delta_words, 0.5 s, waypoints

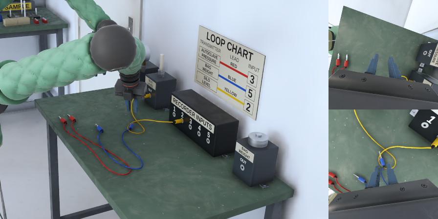R -76 789 1714, 7 95 31, 97 0 -23, 20. L -227 731 1931, -18 94 28, 83 -1 56, 28. Camera 1704, 2 42 91, 100 -6 0

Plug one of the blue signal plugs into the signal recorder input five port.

R left 3 down 36 away 10 tipaway 2 ccw 3 L left 5 up 1 away 2 ccw 2 tipleft 1
